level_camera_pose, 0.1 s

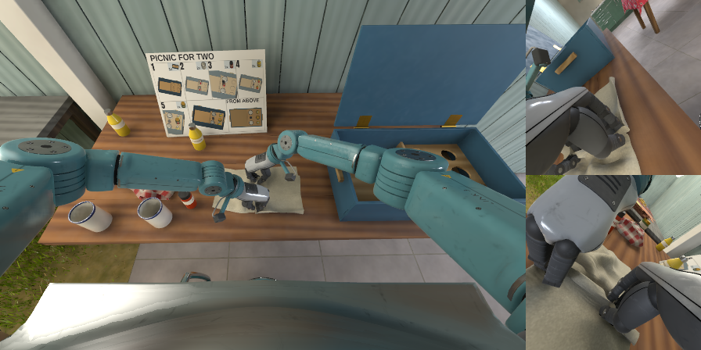R -20 615 376, 0 100 0, -99 0 12, 0, tips 19 35 122, 20 51 123, 4 43 123. L -18 614 269, 1 100 1, -98 1 -22, 0, tips 13 -33 122, 20 -47 124, 4 -48 125. Base. Head 0 57. Camera 628, 0 84 54, 100 0 0
R495654344500600500401500512000t500500500i500500500m500500500 L496653317501600501402501478000t500500500i500500500m500500500 B500500500 E500500

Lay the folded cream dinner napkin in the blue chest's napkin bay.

Rt499524491i500485494m501493496 L495654317500600500402500478000t505472490i498519491m501511495 E499499
